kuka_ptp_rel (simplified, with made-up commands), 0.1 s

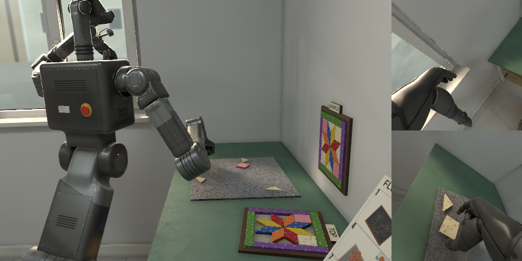R joints -8 34 -6 122 20 -71 23, 372 -285 43, 0 0 -100, 100 2 0, 45, tips 15 6 124, 15 88 126, 7 44 74, -10 40 66, -21 39 59. L joints 103 50 -57 119 83 -109 64, 388 200 478, 0 0 -100, -100 0 0, 96, tips 15 12 123, 21 -106 124, 4 -106 125, -13 -107 122, -28 -104 102. Torso joints 366. Base. Camera -929 -822 527, 89 39 -23, 39 -92 -4

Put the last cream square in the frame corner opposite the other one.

R: PTP_REL {A1 -0.15, A2 0.09, A3 0.12, A4 -0.10, A5 0.10, A6 0.22, A7 -0.07}
R: GRIP(44.5)
